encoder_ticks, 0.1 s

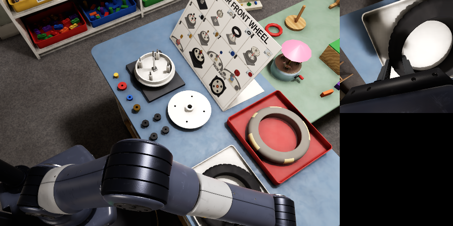R joints 37 48 71 0 61 -39, 482 -320 36, 0 1 -100, -2 100 1, 32. Torso joints 412. Base. Camera 249 -266 843, 24 41 -88, 86 -51 0
2473,2600,2855,2054,2743,1604,32,412,0,0,2048

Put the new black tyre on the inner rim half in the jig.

2472,2576,2846,2053,2775,1606,0,412,0,0,2048
